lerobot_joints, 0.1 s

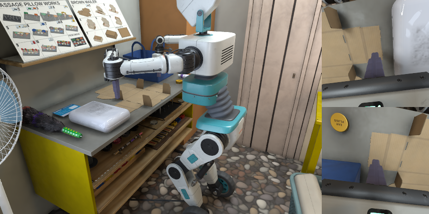R joints 85 46 -85 86 88 -89 37, 527 -262 86, 1 5 -100, -4 100 5, 0. L joints 87 44 -87 93 89 -87 51, 505 219 86, 2 -6 -100, -5 100 -6, 0. Torso joints 280. Base. Camera -455 1198 624, 50 -76 -42, -84 -55 -2
{"right_j1.pos": 85.2, "right_j2.pos": 46.1, "right_j3.pos": -84.6, "right_j4.pos": 85.7, "right_j5.pos": 88.3, "right_j6.pos": -89.0, "right_j7.pos": 36.9, "right_grip.pos": 0, "left_j1.pos": 86.7, "left_j2.pos": 44.4, "left_j3.pos": -87.2, "left_j4.pos": 92.9, "left_j5.pos": 88.8, "left_j6.pos": -87.4, "left_j7.pos": 51.2, "left_grip.pos": 0, "t1.pos": 280.0, "forward.pos": 0.0, "left.pos": 0.0, "turn_left.pos": 0.0}

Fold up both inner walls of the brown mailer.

{"right_j1.pos": 82.4, "right_j2.pos": 53.2, "right_j3.pos": -85.6, "right_j4.pos": 93.5, "right_j5.pos": 84.0, "right_j6.pos": -85.8, "right_j7.pos": 37.8, "right_grip.pos": 0, "left_j1.pos": 84.3, "left_j2.pos": 51.1, "left_j3.pos": -88.9, "left_j4.pos": 101.7, "left_j5.pos": 83.5, "left_j6.pos": -85.1, "left_j7.pos": 53.5, "left_grip.pos": 0, "t1.pos": 280.0, "forward.pos": 0.0, "left.pos": 0.0, "turn_left.pos": 0.0}
